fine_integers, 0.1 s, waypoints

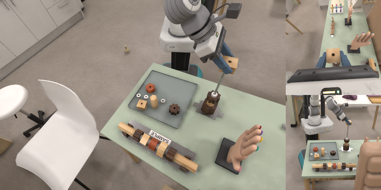R 573 173 298, 10 67 -73, 98 -19 -4, 42. Camera 951 47 656, -52 -24 -82, -23 96 -14
57320,17349,29754,-19736,-15960,-7344,4151

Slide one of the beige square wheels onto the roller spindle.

57007,17174,23804,-19850,-15904,-7022,3173
